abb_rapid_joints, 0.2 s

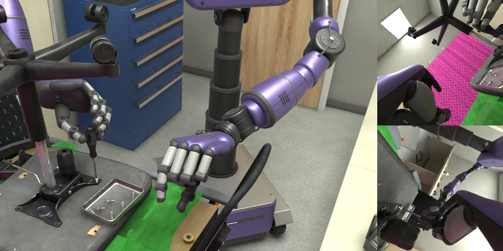R joints -10 103 -52 102 -137 -65 120, 531 -664 913, 95 20 -23, -19 98 7, 26, tips 26 55 218, 37 106 219, 6 108 219, -21 102 213, -48 106 191. L joints 59 -15 -92 49 119 19 -69, 811 -475 846, 55 -51 -66, -27 64 -72, 45, tips 27 -33 218, 27 -132 220, 11 -76 130, -17 -70 116, -37 -68 104. Torso joints 506. Camera 1647 -705 1605, -81 26 -52, 29 96 2
T_ROB_R: MoveAbsJ [-9.8,102.6,-52.2,101.7,-136.7,-64.9,120.3], vmax, fine, tool0;
T_ROB_R: g_MoveTo 25.9;
T_ROB_R: Set_thumb [25.7,55.1,217.8];
T_ROB_R: Set_index [37.1,106.3,219.1];
T_ROB_R: Set_middle [6.4,108.0,218.9];
T_ROB_R: Set_ring [-21.4,102.2,212.8];
T_ROB_R: Set_little [-47.8,105.6,191.4];
T_ROB_L: MoveAbsJ [58.7,-15.2,-92.0,48.9,119.5,18.7,-69.0], vmax, fine, tool0;
T_ROB_L: g_MoveTo 44.7;
T_ROB_L: Set_thumb [26.6,-32.8,217.9];
T_ROB_L: Set_index [26.6,-131.5,219.7];
T_ROB_L: Set_middle [10.6,-75.9,129.7];
T_ROB_L: Set_ring [-17.4,-70.5,115.7];
T_ROB_L: Set_little [-37.0,-67.8,104.3];
Set_torso [506.3];

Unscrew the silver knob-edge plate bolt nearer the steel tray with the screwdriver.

T_ROB_R: MoveAbsJ [-8.9,104.2,-53.9,104.3,-133.0,-63.5,117.5], vmax, fine, tool0;
T_ROB_R: g_MoveTo 10.8;
T_ROB_R: Set_thumb [31.1,83.1,209.7];
T_ROB_R: Set_index [35.3,87.4,212.4];
T_ROB_R: Set_middle [7.4,98.9,215.3];
T_ROB_R: Set_ring [-21.4,102.3,212.8];
T_ROB_L: MoveAbsJ [58.7,-15.2,-92.0,49.0,119.4,18.8,-69.0], vmax, fine, tool0;
T_ROB_L: Set_thumb [26.6,-32.7,217.8];
T_ROB_L: Set_index [26.5,-131.1,219.6];
T_ROB_L: Set_middle [10.6,-75.9,129.3];
T_ROB_L: Set_ring [-17.6,-71.2,115.3];
T_ROB_L: Set_little [-36.7,-68.3,103.9];
